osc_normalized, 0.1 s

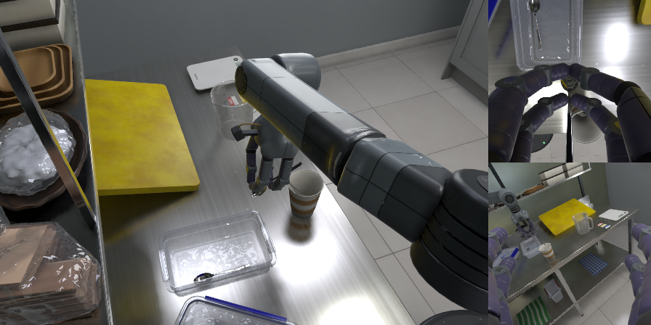R 474 -92 416, 48 86 -15, 82 -50 -29, 151, tips 22 -87 176, 22 87 176, -22 87 176, -22 -87 176. L 476 620 207, 2 22 -98, 100 -8 0, 0, tips 22 7 176, 22 -9 175, -22 -10 176, -22 11 176. Camera -70 827 874, 66 -20 -72, -33 -95 -3

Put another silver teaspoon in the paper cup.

[0.000, 0.000, 0.000, 0.000, 0.000, 0.000, -1.00, 0.000, 0.000, 0.000, 0.000, 0.000, 0.000, 0.000, 0.000, 0.000, 0.000, 0.000, 0.000, 0.035, -0.148, 0.005, -0.088, 0.002, -0.001, 1.00, 0.000, 0.000, 0.000, 0.000, 0.000, 0.000, 0.000, 0.000, 0.000, 0.000, 0.000, 0.000]
